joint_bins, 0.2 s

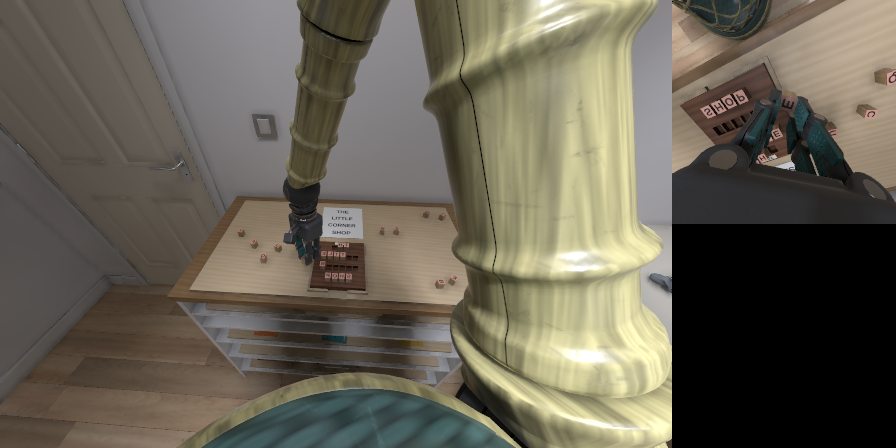R joints 152 -3 10 126 -3 -26 80, 580 -126 104, 0 1 -100, 92 40 0, 19. Torso joints 624. Head -22 41. Camera 129 -32 621, 70 -28 -66, -37 -93 0

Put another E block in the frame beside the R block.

131 123 112 135 157 131 161 0 128 128 128
